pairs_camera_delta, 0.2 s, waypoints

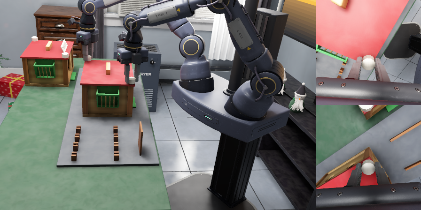R -314 -216 1426, -8 89 45, 34 -40 85, 29. L -102 -102 1242, -8 89 45, 88 -15 46, 28. Base. Camera 660, 8 -89 -45

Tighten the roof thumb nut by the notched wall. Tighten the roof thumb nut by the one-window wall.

R: position x=+0 y=+0 z=+0 rotation rx=+0.0 ry=+0.0 rz=+0.0 grip=-29 | L: position x=+1 y=+0 z=-1 rotation rx=+0.0 ry=+0.1 rz=+0.0 grip=-28 | base forward=+0 left=+0 turn_left=+0.0
